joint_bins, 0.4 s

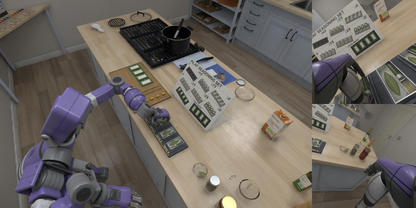R joints 154 73 -77 122 -86 99 -130, 414 -270 1170, 0 0 -100, 100 0 0, 96, tips 15 -12 123, 21 106 124, 4 106 125, -13 107 122. L joints 116 52 -83 110 45 -91 86, 586 246 956, 10 5 -99, -86 -50 -11, 32, tips 15 -14 124, 15 -77 126, 6 -43 67, -10 -41 60. Torso joints 369. Base. Camera 539 -464 1953, 0 66 -75, 100 0 0

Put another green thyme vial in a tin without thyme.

128 128 128 128 128 128 128 255 128 128 128 128 128 128 128 128 128 128 128 128 127 128 128 128 127 129 128 95 127 135 128 128 122 128 128 128 128 128 128 128 128 128 128 128
